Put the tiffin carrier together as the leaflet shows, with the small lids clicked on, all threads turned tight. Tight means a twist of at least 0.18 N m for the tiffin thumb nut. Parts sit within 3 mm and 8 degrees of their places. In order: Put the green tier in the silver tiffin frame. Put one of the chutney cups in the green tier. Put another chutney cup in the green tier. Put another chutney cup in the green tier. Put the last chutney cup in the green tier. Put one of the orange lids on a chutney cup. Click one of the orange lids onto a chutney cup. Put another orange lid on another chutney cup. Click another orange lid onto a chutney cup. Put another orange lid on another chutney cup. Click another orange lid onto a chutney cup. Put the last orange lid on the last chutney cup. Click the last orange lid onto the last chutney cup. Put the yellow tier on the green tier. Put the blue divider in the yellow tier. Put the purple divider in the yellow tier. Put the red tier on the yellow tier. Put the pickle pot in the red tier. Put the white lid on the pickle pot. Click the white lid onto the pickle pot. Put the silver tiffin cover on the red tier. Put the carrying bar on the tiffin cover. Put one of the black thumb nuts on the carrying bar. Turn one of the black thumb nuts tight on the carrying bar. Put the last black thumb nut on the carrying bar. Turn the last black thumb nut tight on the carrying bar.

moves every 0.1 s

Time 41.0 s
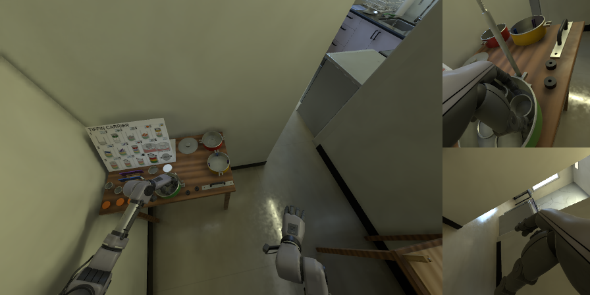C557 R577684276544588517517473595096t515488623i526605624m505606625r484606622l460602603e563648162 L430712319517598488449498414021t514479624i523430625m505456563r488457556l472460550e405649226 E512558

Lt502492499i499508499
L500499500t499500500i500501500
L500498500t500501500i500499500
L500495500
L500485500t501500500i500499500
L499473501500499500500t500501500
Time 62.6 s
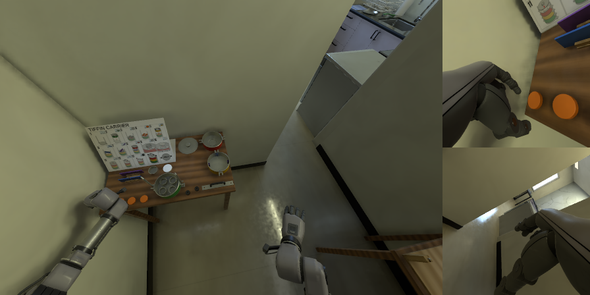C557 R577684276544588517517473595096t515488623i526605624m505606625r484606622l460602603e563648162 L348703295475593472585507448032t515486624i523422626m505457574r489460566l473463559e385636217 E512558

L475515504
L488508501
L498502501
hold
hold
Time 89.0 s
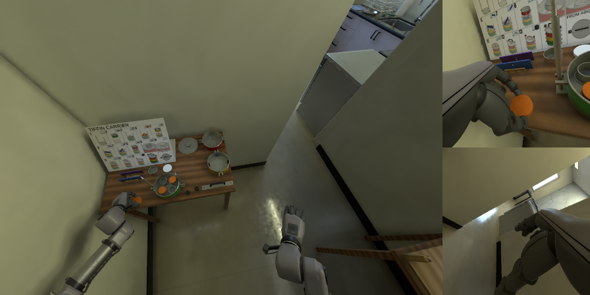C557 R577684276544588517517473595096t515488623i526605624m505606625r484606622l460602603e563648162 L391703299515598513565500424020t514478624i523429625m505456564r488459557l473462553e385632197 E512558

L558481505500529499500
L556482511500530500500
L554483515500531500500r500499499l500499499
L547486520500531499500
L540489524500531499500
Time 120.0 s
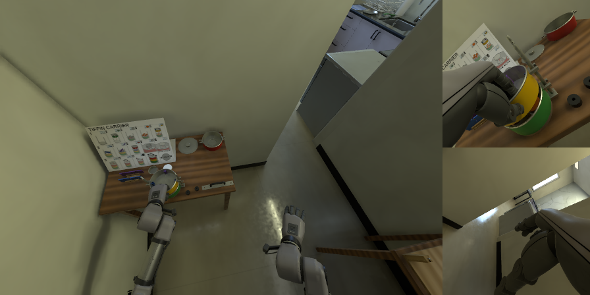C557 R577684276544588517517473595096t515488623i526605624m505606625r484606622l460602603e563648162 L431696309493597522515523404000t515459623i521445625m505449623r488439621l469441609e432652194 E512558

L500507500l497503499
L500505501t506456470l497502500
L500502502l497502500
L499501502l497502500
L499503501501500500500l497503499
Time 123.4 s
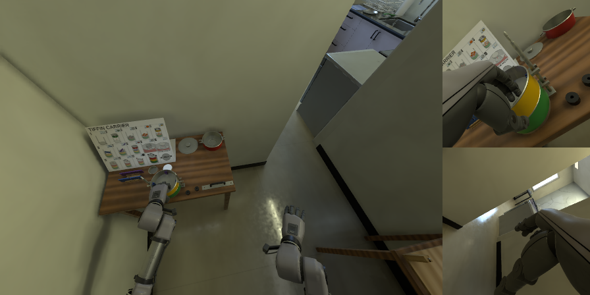C557 R577684276544588517517473595096t515488623i526605624m505606625r484606622l460602603e563648162 L431698309494598520515521403039t515481625i523425626m505427626r487429621l467428609e432653195 E512558

Lt500528499i503472499m500473501r502530467l506532480
Lt500525497i502479498m500473499r501524454l506531462
Li501487497m500482498r500512461l503516461
L500500499r500501480l500503476
Lr500500493l499499489
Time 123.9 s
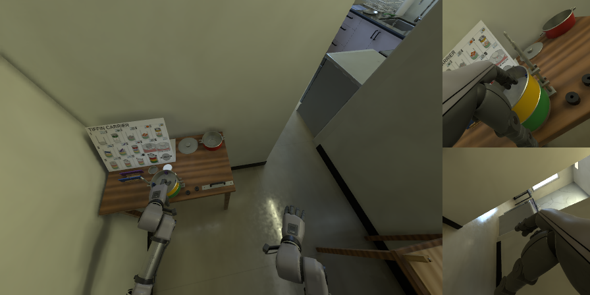C557 R577684276544588517517473595096t515488623i526605624m505606625r484606622l460602603e563648162 L431698309494598520515521403096t515511623i526396625m505395626r489460570l473463567e432653194 E512558

Ll500499495
L500493500t500493501i500504501m500503500r500500499
L500480500t500489501i499508501m500507500
L496465502t500487501i499510501m500510500
L490454506499500500500t500489500i499509500m500511500
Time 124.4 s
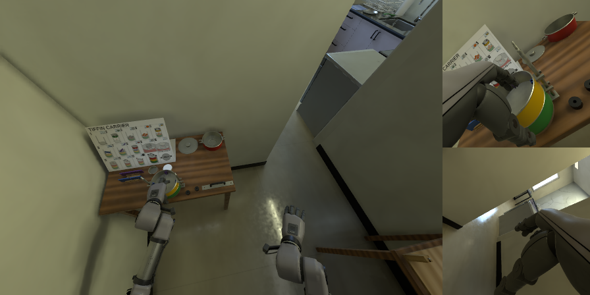C557 R577684276544588517517473595096t515488623i526605624m505606625r484606622l460602603e563648162 L430690309494598520516521403084t515501624i525403626m505401625r489460566l473462560e431653195 E512558

L480450512498500500500t500489500i499509500m500510500
L472453520497500499500t500489500i499510500m500510500
L466456526496500498500t500489500i499510500m500510500
L463460530495500498500t500489500i499510500m500511500
L458467531494500499500t500490500i499510500m500511500
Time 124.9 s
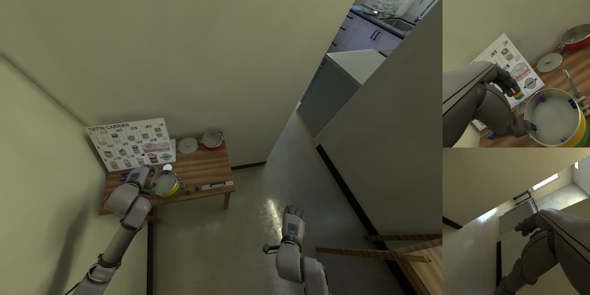C557 R577684276544588517517473595096t515488623i526605624m505606625r484606622l460602603e563648162 L416667319496599515516515402051t515484624i524419626m505418626r489460566l473462560e397644212 E512558

L452477532494500499500t500491500i499511500m500511500
L448492528495500498500t500491500i499511500m500511500
L446507522496500498500t500498500i499506500m500505500
L447521516t500497500i500505500m500505500
L449532511t500496499i500504499m500503499l500500499
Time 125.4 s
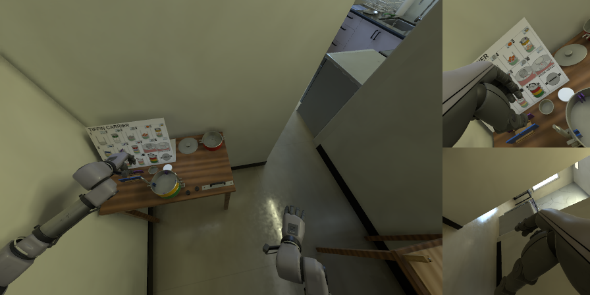C557 R577684276544588517517473595096t515488623i526605624m505606625r484606622l460602603e563648162 L390665331499600506516506402028t515475624i522432626m505431626r489460566l473462560e365609227 E512558

L455540507t502478493i499512496m500511496r500500498l500500498
L460547506t500499500i500501500m500502500r500500499l500501500
L466551507t501493498i500504499m500504499l500500499
L473555507t499510503i500495502m500496502r500500501l500500501
L483553505
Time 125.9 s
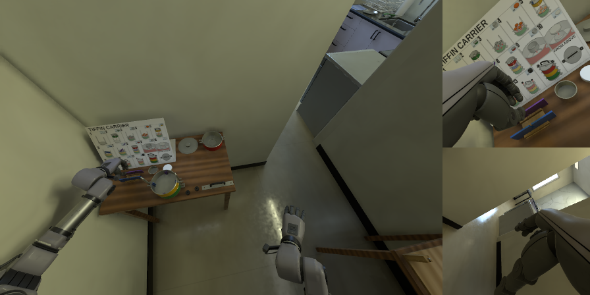C557 R577684276544588517517473595096t515488623i526605624m505606625r484606622l460602603e563648162 L369688335500600506516506402011t516465622i522439624m505437624r489460565l473462559e375625227 E512558

L494546502m500497501
L500533500
L502517499
hold
hold
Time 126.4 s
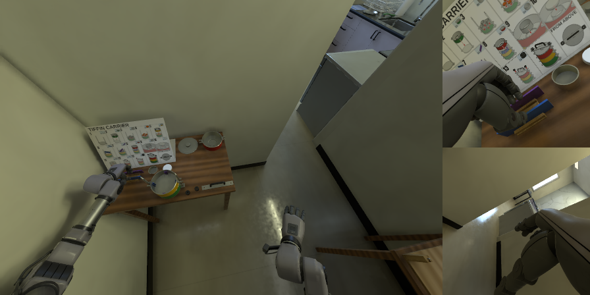C557 R577684276544588517517473595096t515488623i526605624m505606625r484606622l460602603e563648162 L368702335499600507516507402022t515472624i522435626m505434625r489460566l473462560e384634230 E512558

L501501500
L501507500
L500517501
L500522501
L501521501
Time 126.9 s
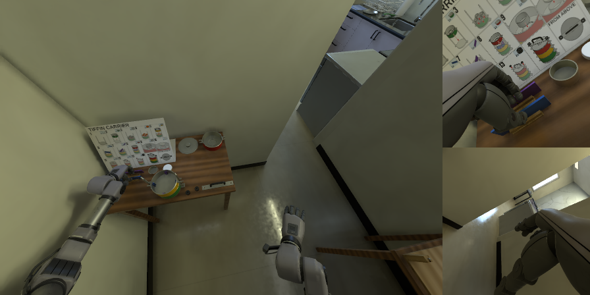C557 R577684276544588517517473595096t515488623i526605624m505606625r484606622l460602603e563648162 L368708335499600507516507402022t515472624i522435626m505434625r489460566l473462560e388637232 E512558

L500515500
L500510500
L500505500
L500503500
hold
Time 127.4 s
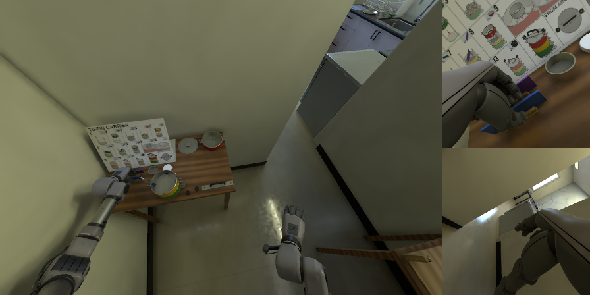C557 R577684276544588517517473595096t515488623i526605624m505606625r484606622l460602603e563648162 L368713335499600507516507402022t515472624i522435626m505434625r489460566l473462560e391639234 E512558

hold
hold
Lt500496500i500505500m500503500
Lt500495500i499506500m500505500
Lt500495500i499507499
Lt500496500i499507499m500505500
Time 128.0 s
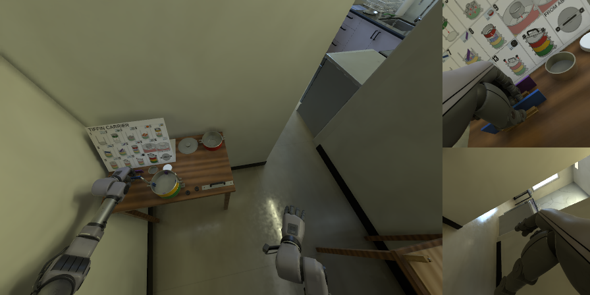C557 R577684276544588517517473595096t515488623i526605624m505606625r484606622l460602603e563648162 L368713335499600507516507402012t515467624i521441625m505439625r489460566l473462560e391639234 E512558

Lt500496500m500505500
Lt500496500i500504500m500505500
Lt500496500i500504500m500505500
Lt500496500m500505500
Lt500499500i500501500m500503500
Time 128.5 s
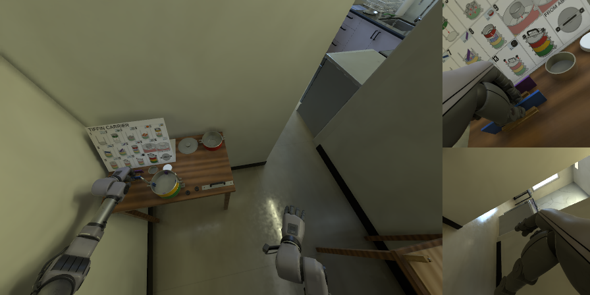C557 R577684276544588517517473595096t515488623i526605624m505606625r484606622l460602603e563648162 L368713335499600507516507402001t515463625i521447626m505446625r489460566l473462560e391639234 E512558

Lt501489496i500505498m500504498r500500499l500500499
Lt503478490i499511495m500508494r500500497l500500497
Lt504471486i499515493m500512492
L500499500r500500497l500500497
L500497500i499516493r500500497
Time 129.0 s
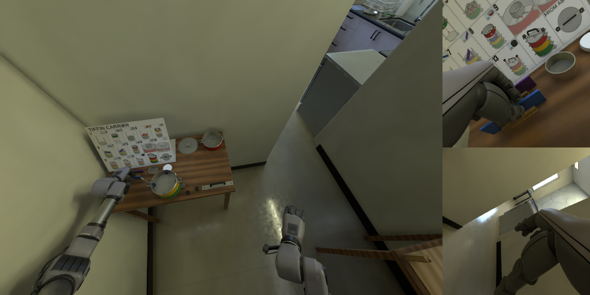C557 R577684276544588517517473595096t515488623i526605624m505606625r484606622l460602603e563648162 L368713335499600507516507402000t515460624i521447625m505447624r489460563l473462557e391639234 E512558

L500494500l500500498
L500492500r500500497l500500498
L500489500
L500486500t504474488m500512494r500499497l500499498
L502482502499500500500
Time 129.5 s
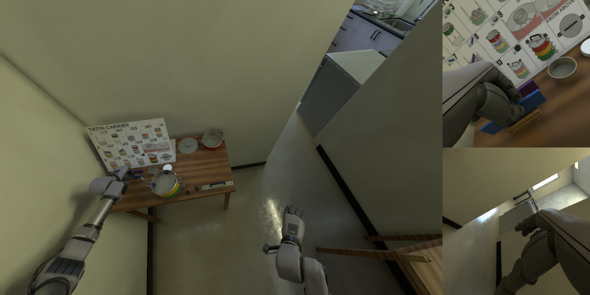C557 R577684276544588517517473595096t515488623i526605624m505606625r484606622l460602603e563648162 L368708335499600507516507402000t515460624i521447625m505447624r489460558l473462554e388637232 E512558

L506480504
L515477510r500499499l500499498
L527474516500501500500
L538473520
L546473521r500499499l500499499
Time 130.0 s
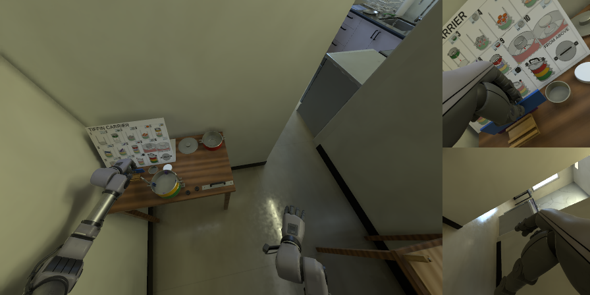C557 R577684276544588517517473595096t515488623i526605624m505606625r484606622l460602603e563648162 L378696341499600506515506401000t515460624i521447625m505447625r488458556l472461551e389637234 E512558

L550475518
L553475515500501500500
L555478510
L556480503
L556484492500501499500
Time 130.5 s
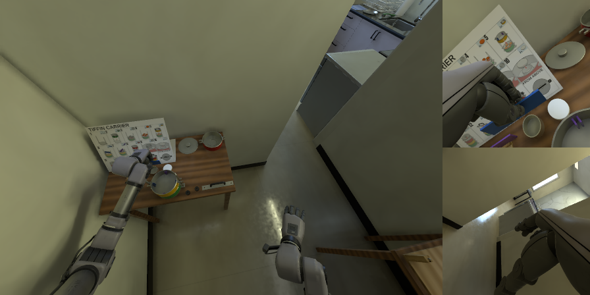C557 R577684276544588517517473595096t515488623i526605624m505606625r484606622l460602603e563648162 L406684348498600506515506401000t515460624i521447625m505447625r488457556l472460550e406647240 E512558

L552488481
L544493467499501500500
L534498456
L522505454500502500500
L509512463
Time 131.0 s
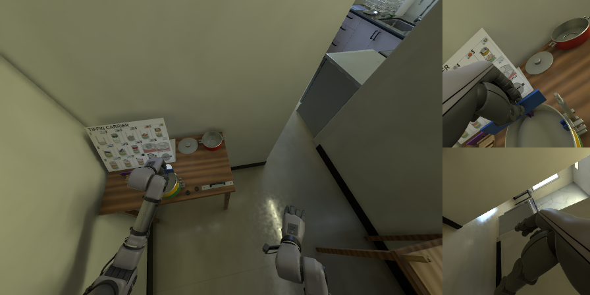C557 R577684276544588517517473595096t515488623i526605624m505606625r484606622l460602603e563648162 L427681331499600506513507401000t515460624i521447625m505447625r488457556l472460550e422655226 E512558

L502512477
L500507490
hold
hold
hold
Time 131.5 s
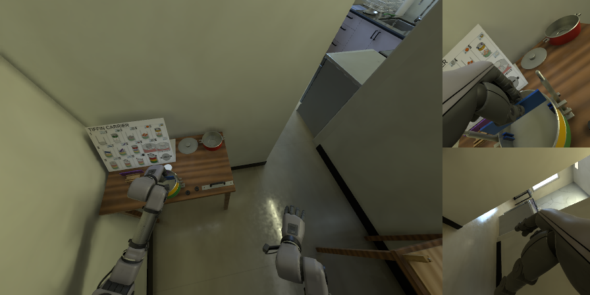C557 R577684276544588517517473595096t515488623i526605624m505606625r484606622l460602603e563648162 L427684325499600507512507401000t515460624i521447625m505447625r488457556l472460550e422655219 E512558

L499501499500501497500
L499502496502502493500
L498502494503502490500
L499502496
L500502499501500497500
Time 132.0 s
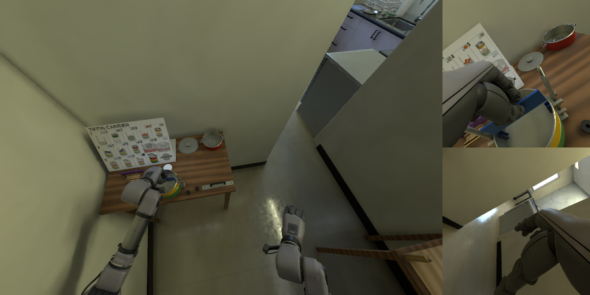C557 R577684276544588517517473595096t515488623i526605624m505606625r484606622l460602603e563648162 L427685324509599509510508401000t515460624i521447625m505447625r488457556l472460550e414652215 E512558

L501503501
L500505500
L498505499i499517492m500511494
L498504500
L499504500
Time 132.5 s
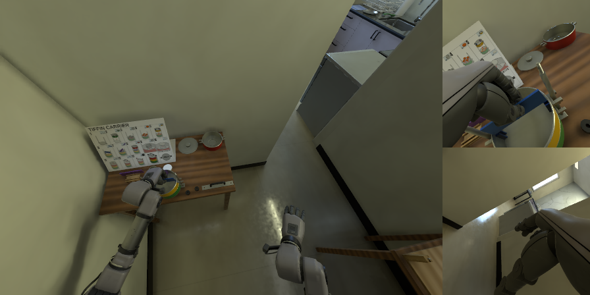C557 R577684276544588517517473595096t515488623i526605624m505606625r484606622l460602603e563648162 L427687324510599510511508401000t515460624i521447625m505447625r488457556l472460550e414652215 E512558

L500504500500500502500
L501504500500500504500
L503504501500499506500
L503505501500499505500
L503505500499500504500
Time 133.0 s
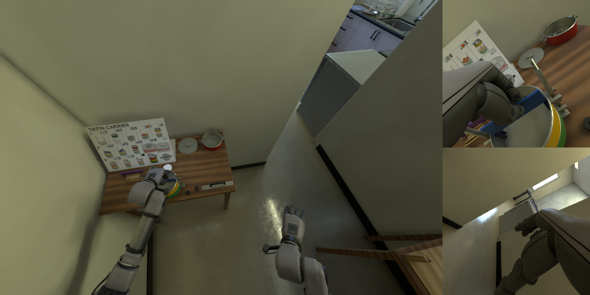C557 R577684276544588517517473595096t515488623i526605624m505606625r484606622l460602603e563648162 L428689324503600509511509401000t515460624i521447625m505447625r488457556l472460550e420654215 E512558

L501505500
L500505500500500501500
L500505500
L500500500
hold
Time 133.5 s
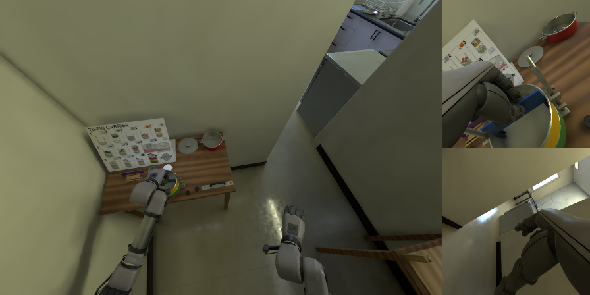C557 R577684276544588517517473595096t515488623i526605624m505606625r484606622l460602603e563648162 L428690324501600509511509401000t515460624i521447625m505447625r488457556l472460550e422655215 E512558

hold
hold
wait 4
L500501500
L500501502
L500501504
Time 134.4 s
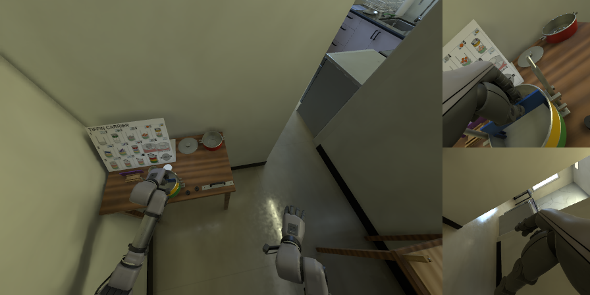C557 R577684276544588517517473595096t515488623i526605624m505606625r484606622l460602603e563648162 L428690324501600509511509401000t515460624i521447625m505447625r488457556l472460550e422655215 E512558

L500502504
L499502504
L499501503
L500501502501500500500
L500502499
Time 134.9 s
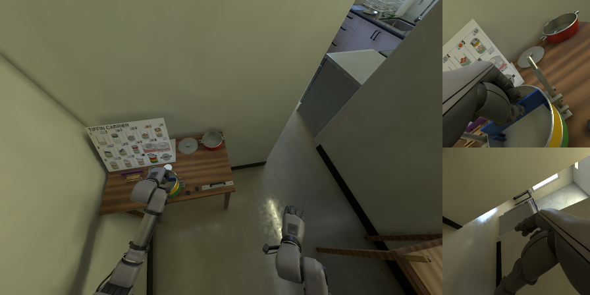C557 R577684276544588517517473595096t515488623i526605624m505606625r484606622l460602603e563648162 L427691326501600509511509401000t515460624i521447625m505447625r488457556l472460550e422655217 E512558

L501503496
L500504496
L500504498
L500503499
hold
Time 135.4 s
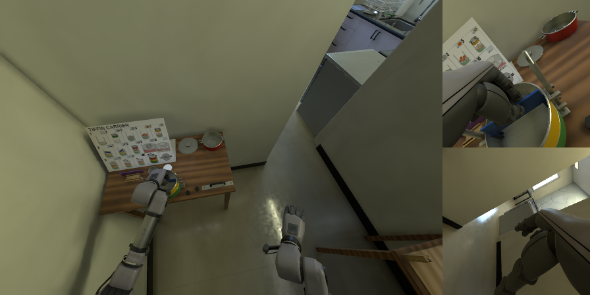C557 R577684276544588517517473595096t515488623i526605624m505606625r484606622l460602603e563648162 L428693325501600510511509401000t515460624i521447625m505447625r488457556l472460550e422655215 E512558

hold
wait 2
L501500499
Li499518491m500510494
hold
hold
